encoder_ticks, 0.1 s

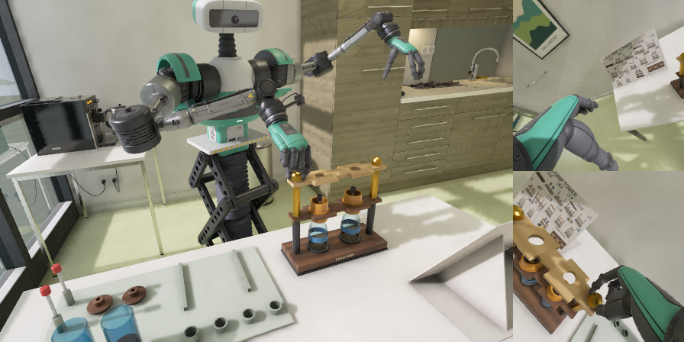R joints 72 47 -70 122 44 -91 73, 473 -113 1017, 0 0 -100, 100 -9 0, 1, tips 1 35 124, 29 59 125, 6 44 70, -10 40 62, -22 40 56. L joints 88 98 -56 103 93 -81 6, 410 489 1205, 0 0 -100, -100 1 0, 96, tips 15 12 123, 21 -106 124, 4 -106 125, -13 -107 122, -28 -104 102. Torso joints 307. Base. Camera 952 -597 1309, -74 55 -38, 62 79 -5
2870,2580,1248,3431,2545,1016,2878,1,1,35,124,29,59,125,6,44,70,-10,40,62,-22,40,56,3049,3158,1412,3220,3112,1127,2120,96,15,12,123,21,-106,124,4,-106,125,-13,-107,122,-28,-104,102,307,0,0,2048

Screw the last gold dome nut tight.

2870,2579,1248,3431,2545,1016,2878,0,16,46,123,23,46,120,6,44,70,-10,40,62,-22,40,55,3049,3158,1411,3219,3112,1128,2120,96,15,12,123,21,-106,124,4,-106,125,-13,-107,122,-28,-104,102,307,0,0,2048
